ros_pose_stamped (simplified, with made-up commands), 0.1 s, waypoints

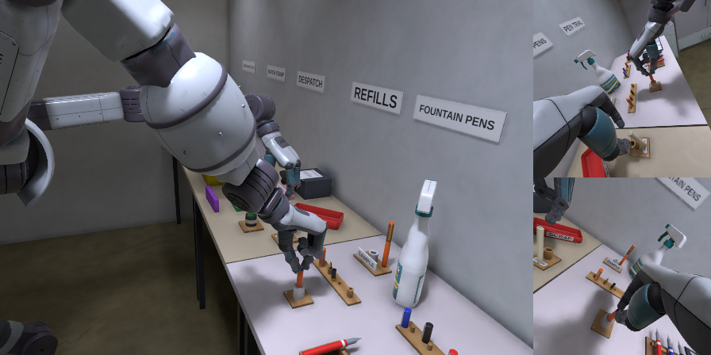R 550 -626 100, 5 -3 -100, 91 -41 6, 0, tips 21 46 153, 24 69 155, 9 55 79. L 705 -409 158, 0 0 -100, -7 100 0, 13, tips 21 -34 153, 23 -82 155, 8 -54 93. Camera 26 -1035 559, 66 66 -36, 72 -69 3
right_pose: {position: {x: 0.5498, y: -0.6257, z: 0.1000}, orientation: {x: 0.838, y: 0.544, z: 0.014, w: 0.025}}
right_gripper: {position: 0.0000}
right_thumb: {thumb_x: 0.0212, thumb_y: 0.0463, thumb_z: 0.1531}
right_index: {index_x: 0.0245, index_y: 0.0693, index_z: 0.1553}
right_middle: {middle_x: 0.0088, middle_y: 0.0555, middle_z: 0.0786}
left_pose: {position: {x: 0.7052, y: -0.4088, z: 0.1577}, orientation: {x: -0.034, y: 0.999, z: -0.001, w: 0.002}}
left_gripper: {position: 0.0134}
left_thumb: {thumb_x: 0.0210, thumb_y: -0.0343, thumb_z: 0.1531}
left_index: {index_x: 0.0229, index_y: -0.0816, index_z: 0.1549}
left_middle: {middle_x: 0.0084, middle_y: -0.0544, middle_z: 0.0928}

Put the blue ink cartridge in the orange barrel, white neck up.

right_pose: {position: {x: 0.5497, y: -0.6258, z: 0.0994}, orientation: {x: 0.838, y: 0.544, z: 0.014, w: 0.025}}
right_gripper: {position: 0.0010}
right_thumb: {thumb_x: 0.0219, thumb_y: 0.0461, thumb_z: 0.1529}
right_index: {index_x: 0.0246, index_y: 0.0694, index_z: 0.1551}
right_middle: {middle_x: 0.0088, middle_y: 0.0546, middle_z: 0.0791}
left_pose: {position: {x: 0.7054, y: -0.4090, z: 0.1584}, orientation: {x: -0.034, y: 0.999, z: -0.001, w: 0.002}}
left_gripper: {position: 0.0136}
left_thumb: {thumb_x: 0.0211, thumb_y: -0.0340, thumb_z: 0.1531}
left_index: {index_x: 0.0225, index_y: -0.0818, index_z: 0.1542}
left_middle: {middle_x: 0.0084, middle_y: -0.0544, middle_z: 0.0929}
